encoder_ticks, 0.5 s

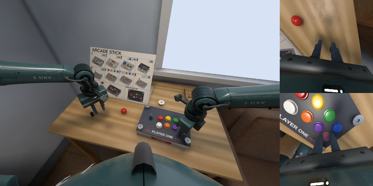R joints 98 51 -116 128 -99 71 36, 340 -187 69, 1 0 -100, 67 -74 0, 22. L joints 103 48 -117 110 -88 71 -81, 428 212 91, 0 -1 -100, -64 77 0, 27. Torso joints 361. Base. Camera 112 2 513, 72 2 -69, 3 -100 0
3159,2630,730,3507,920,2860,2453,22,3215,2595,722,3300,1052,2855,1132,27,361,0,0,2048

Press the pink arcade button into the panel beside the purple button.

3158,2630,731,3504,928,2861,2448,37,3214,2595,722,3300,1052,2854,1132,27,362,0,0,2048
